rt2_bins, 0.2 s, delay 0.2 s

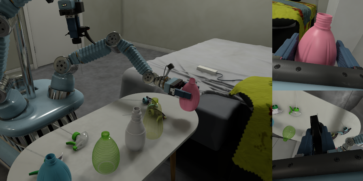R 433 -24 390, 10 4 -99, -43 90 -1, 21. L 836 276 147, 100 -5 -1, -5 -100 0, 83. Camera 1084 -585 571, -48 75 -45, 83 56 4

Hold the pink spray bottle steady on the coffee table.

0 128 128 128 120 127 208 215 113 116 128 129 127 115 47
